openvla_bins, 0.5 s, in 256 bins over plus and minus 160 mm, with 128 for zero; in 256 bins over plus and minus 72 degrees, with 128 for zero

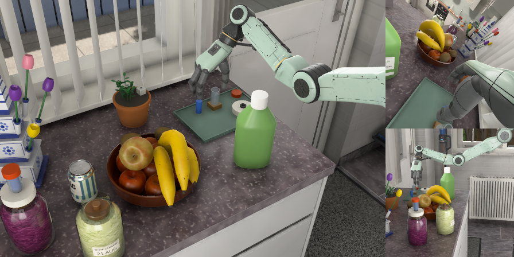R 64 -137 1514, -3 78 62, -85 31 -43, 88, tips 20 2 149, 31 110 150, 8 110 150, -13 48 80. Base. Camera 993, 2 -78 -63

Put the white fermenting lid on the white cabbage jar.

202 138 185 128 138 136 195 128 128 128 128 128 128 128 128 128 128 128 128 128 128 128
